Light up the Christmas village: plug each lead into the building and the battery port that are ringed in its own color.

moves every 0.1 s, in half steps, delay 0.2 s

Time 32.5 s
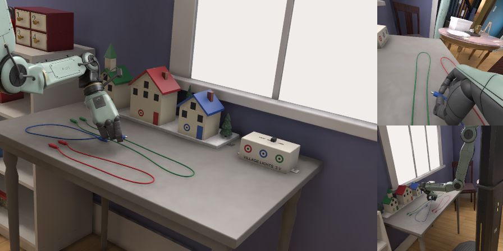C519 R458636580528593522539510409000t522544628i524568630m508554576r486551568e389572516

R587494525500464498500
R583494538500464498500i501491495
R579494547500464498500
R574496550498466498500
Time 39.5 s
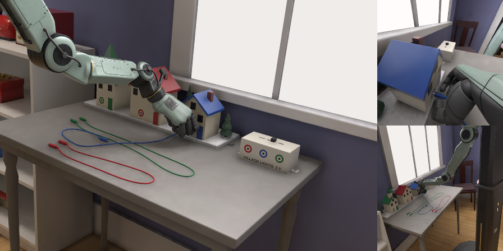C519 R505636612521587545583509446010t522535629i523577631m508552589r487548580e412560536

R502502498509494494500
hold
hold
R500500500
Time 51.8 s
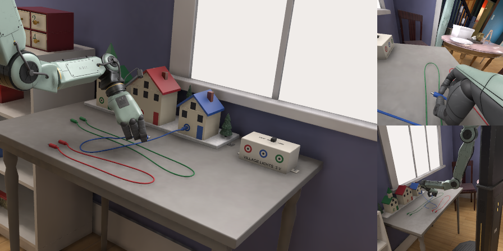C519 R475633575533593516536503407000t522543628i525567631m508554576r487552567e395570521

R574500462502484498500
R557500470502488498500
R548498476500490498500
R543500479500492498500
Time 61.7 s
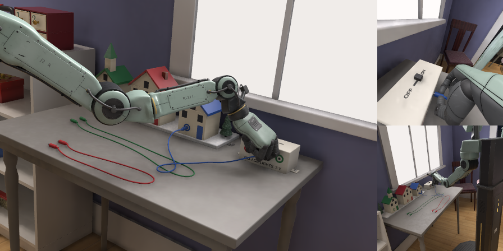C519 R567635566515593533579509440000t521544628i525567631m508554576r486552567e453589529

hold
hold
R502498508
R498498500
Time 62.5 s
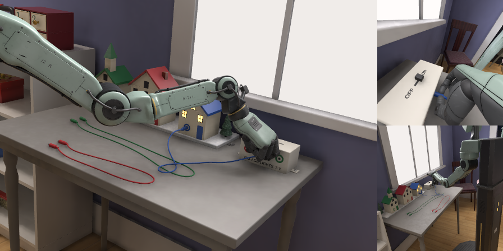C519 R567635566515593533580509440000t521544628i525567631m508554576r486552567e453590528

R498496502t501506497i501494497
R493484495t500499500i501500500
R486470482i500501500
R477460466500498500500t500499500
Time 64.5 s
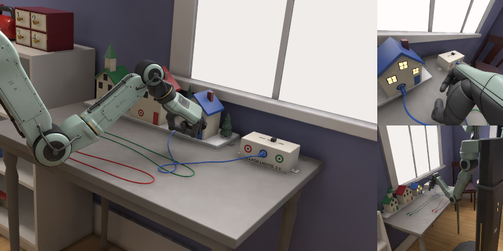C519 R501627586497592538600504497010t523535629i523577631m508553589r486549579e411621520

R409506554502472500500
R409506554502472500500
R409506554502472502500
R411504553504472501500
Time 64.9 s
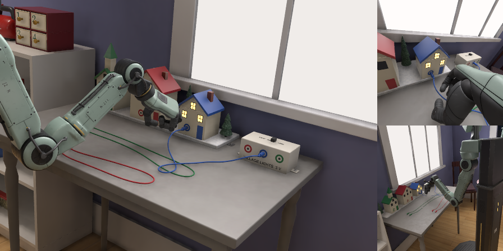C519 R484628597491592538599503515010t523535629i523577631m508553589r486549579e405623519

R411504553504472499500
R409504556502472500500
R409506554502474502500
R411506553504474501500
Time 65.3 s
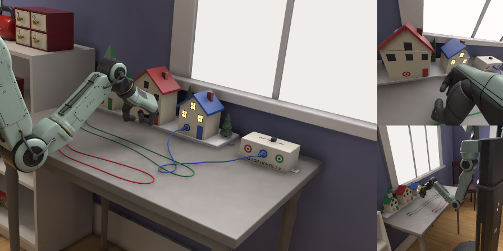C519 R463629608484591537593502536010t523535629i523577631m508553589r486549579e398625518

R411504553504472501500
R411504553502472502500
R411504555502474502500
R415506552504474501500
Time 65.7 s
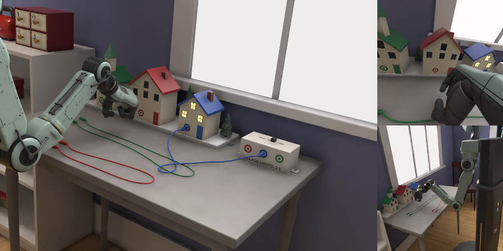C519 R443630620476591535584501554010t523535629i523577631m508553589r486549579e394625519

R420508549504476501500
R433512542502480502500
R448518533502482502500
R464522524502488502500
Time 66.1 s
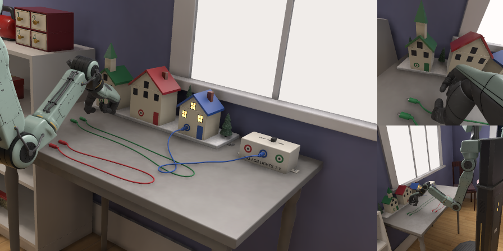C519 R422631633469590530571500571010t523535629i523577631m508553589r486549579e390625523

R480522514
R491514508
R496508503500500500500
hold
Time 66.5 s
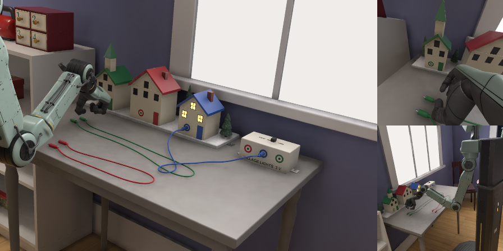C519 R415636637467590529566500575010t523535629i523577631m508553589r486549579e389625523

hold
R492506510
R486514521
R484520522
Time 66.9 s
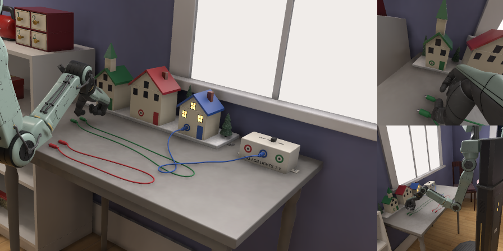C519 R414637638467590529566500575010t523535629i523577631m508553589r486549579e389625524

R487524517
R494522509
R499518504
R503512504
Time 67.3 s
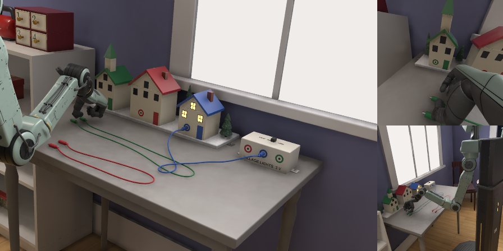C519 R411641642467590528566500575010t523535629i523577631m508553589r486549579e388625525

R507508507
R511504512
R511506514
R510512510t499501500
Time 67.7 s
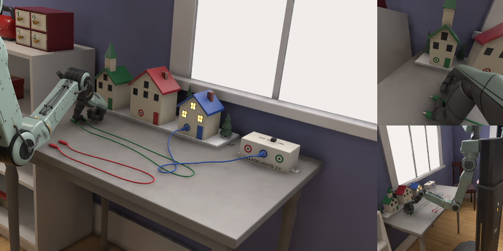C519 R412643643467590529566500575010t523535629i523577631m508553589r486549579e389624525

R507514507
R503514504
hold
Rt499499500
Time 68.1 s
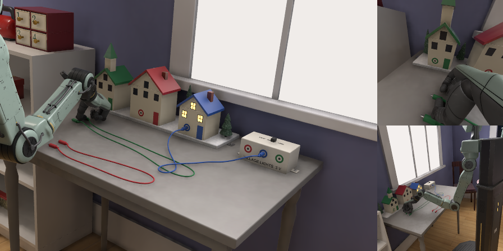C519 R414645646466590528566501575009t523537628i523577631m508553589r486549579e390624527

Ri500501500
Rt499500500i500498500
Rt500504500i501495500
Rt500504501
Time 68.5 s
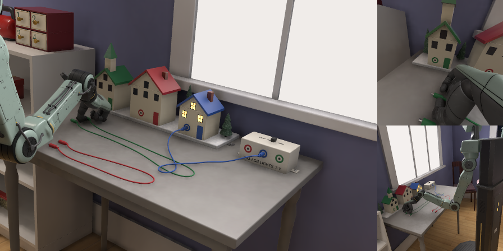C519 R414645646467590529566500575009t522537628i524576630m508553589r486549579e390624527

Ri500495500
Ri500495500
Ri500495500
Rt499502500i500495500
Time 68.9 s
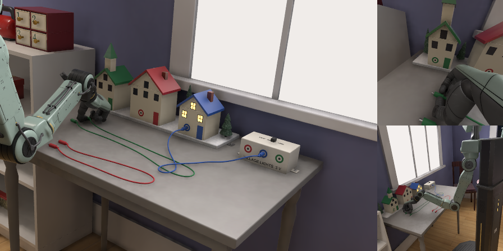C519 R414645646467590529566500575003t523540628i524571630m508552589r486549579e390624527

Rt499499500i500499500
Rt500502499i501498498m500500499r500500499
Rt500506497i501495496m500500496r500500496
R500502498t500508497i501493496
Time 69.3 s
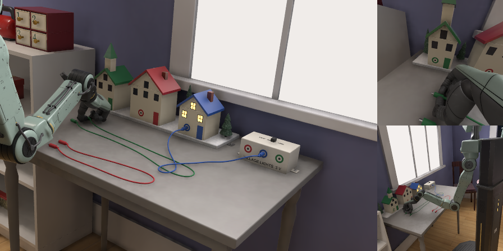C519 R414645646467590529566500575001t523540628i524568631m508552589r486549579e390624527

R500492500m500500496r500500496
R502480500i501494498m500500496r500500497
R502466500t501503499i501496499m500500496r500500497
R500462500t501502499i501497499m500500496r500501497
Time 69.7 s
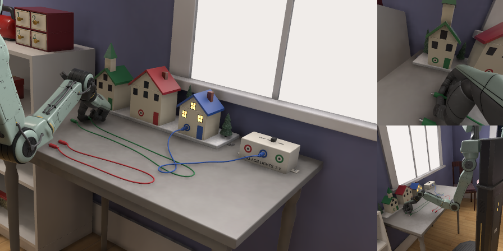C519 R414644646467590529566500575000t522542628i525567630m508553585r486549575e390624527

R500466500m500500496r500501497
R500476500m500500496r500501497
R500488500t500504499i500496498m500501497r500501497
hold
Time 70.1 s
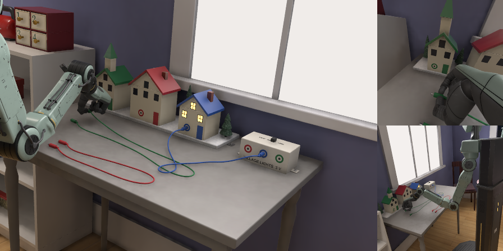C519 R414637645467590529566500575000t523541628i525567630m508553579r486550570e391623529

hold
R496498503496514503500
R493498506495530505500
R489498506493534506500r500501500
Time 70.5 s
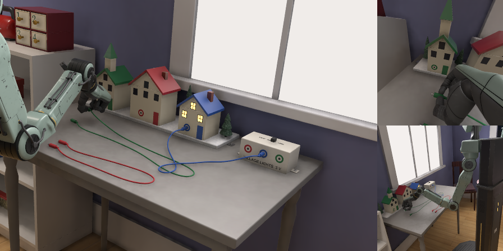C519 R414636646467590529569502573000t522541628i525567630m508554577r486551568e390623530

R489498506493534506500t502505498i501495498m500500499
R489498508493536506500t502506498i501494498r500501499
R489498508495536505500t501507497i501493497
R491498506495534507500t501508497i501493496
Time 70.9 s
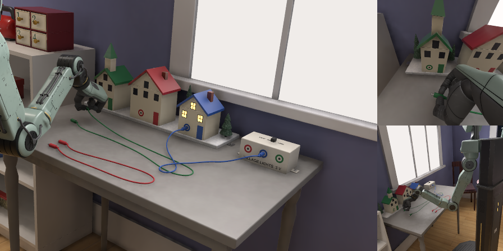C519 R412636647471590533585508551000t523542628i525566631m508554576r486552568e387621534

R491498506495534507500t501509496i501492495
R491498508495534507500
R491498508495534507500t502509496i502491496
R492498510496534509500
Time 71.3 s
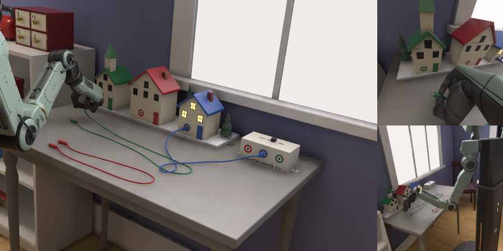C519 R410635649476589538595514527000t522542628i525566631m508554576r486552567e385620539

R492498510496534509500
R494498509498534509500
R494500509498534509500
R496500509498534509500
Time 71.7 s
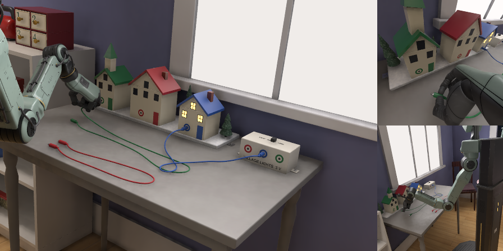C519 R409635651481589541598521501000t523542629i526566631m508554576r486552567e383616546

R496498509500534508500
R496500509500534508500
R496500511500536508500t501508497i500493496
R498500511502536508500i500494496
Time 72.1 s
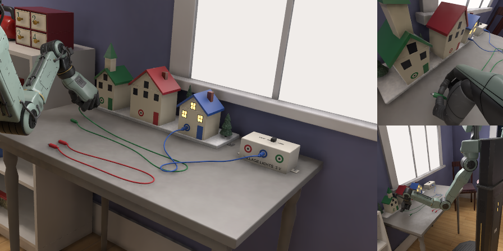C519 R408635653486588546593527475000t523542629i526566631m508554576r486552567e382612553

R498500511502534508500i501493496
R498500509502534510500i501494497
R500500510502532508500t502504498i501496498
R504500518503528505500t502505498i501495498
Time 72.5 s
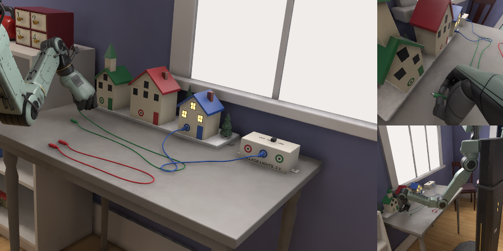C519 R408635656494587550581534452000t523542629i525566631m508554576r486552567e381608559

R509502523503520505500t500505498
R513502522501510504500
R514502520r500500501
R509502514
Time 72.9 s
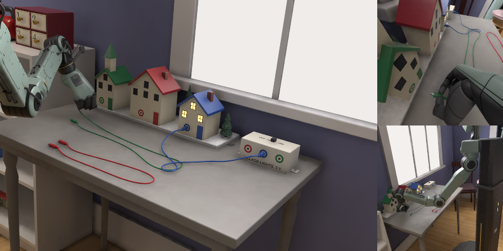C519 R409635660498586552571537441000t522542629i525566631m508554576r486552567e381604563

hold
hold
hold
hold
hold
